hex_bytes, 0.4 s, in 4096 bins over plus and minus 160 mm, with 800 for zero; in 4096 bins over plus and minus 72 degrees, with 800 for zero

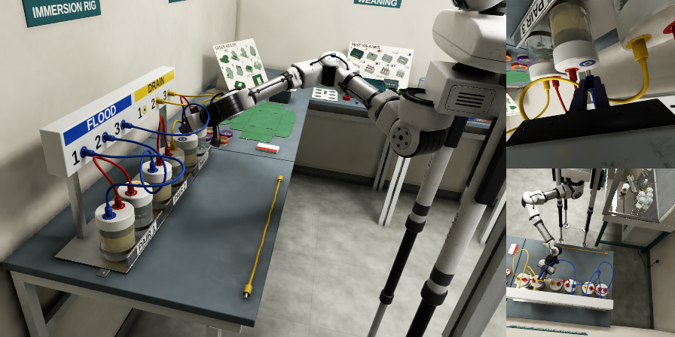R -186 492 1143, -65 57 50, -61 0 -79, 14. Camera 668, 4 48 88, 100 -8 0

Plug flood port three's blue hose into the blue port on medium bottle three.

86A80F852800800800FFF
